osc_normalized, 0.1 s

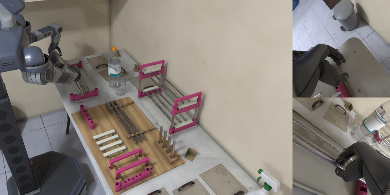R 364 285 818, 0 0 -100, 100 -6 0, 9, tips 15 33 124, 24 57 126, 7 58 125, -10 43 56, -22 41 51. L 342 624 841, 41 -2 -91, 91 -7 41, 27, tips 15 -26 124, 24 -68 126, 6 -68 126, -10 -40 66, -21 -39 59. Base. Camera -24 -1278 1868, 43 67 -61, 86 -50 6

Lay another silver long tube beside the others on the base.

[0.000, 0.000, 0.000, 0.000, 0.000, 0.000, 1.00, 0.000, 0.000, 0.000, 0.000, 0.000, 0.000, 0.000, 0.000, 0.000, 0.000, 0.000, 0.000, 0.000, 0.000, 0.000, 0.000, 0.000, 0.000, 0.000, 0.000, 0.000, 0.42, 0.000, 0.000, 0.000, 0.000, 0.000, 0.000, 0.000, 0.000, 0.000, 0.000, 0.000, 0.000, 0.000, 0.000, 0.000, -0.016, 0.088, 0.000]
